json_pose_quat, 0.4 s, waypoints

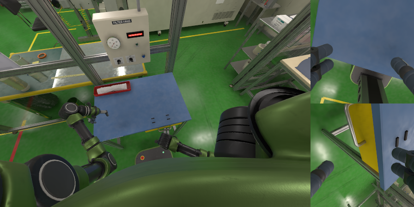R 246 -151 848, 55 -28 -78, 79 -10 60, 79, tips 0 -49 146, 12 48 146, -12 48 146. L 455 315 985, 4 0 -100, 26 -97 1, 79, tips 0 49 146, 12 -48 147, -12 -47 147. Base. Camera 94 -15 1734, 45 -11 -88, -23 -97 0
{"right": {"position": [0.246, -0.151, 0.848], "rotation": [0.302, 0.729, 0.600, 0.132], "gripper": 0.079, "thumb": [0.000, -0.049, 0.146], "index": [0.012, 0.048, 0.146], "middle": [-0.012, 0.048, 0.146]}, "left": {"position": [0.455, 0.315, 0.985], "rotation": [0.002, 0.991, 0.130, 0.019], "gripper": 0.079, "thumb": [0.000, 0.049, 0.146], "index": [0.012, -0.048, 0.147], "middle": [-0.012, -0.047, 0.147]}, "base": [0.000, 0.000, 0.000]}

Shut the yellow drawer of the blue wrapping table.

{"right": {"position": [0.241, -0.149, 0.867], "rotation": [0.288, 0.746, 0.590, 0.112], "gripper": 0.080}, "left": {"position": [0.452, 0.316, 0.987], "gripper": 0.080, "middle": [-0.012, -0.048, 0.147]}}
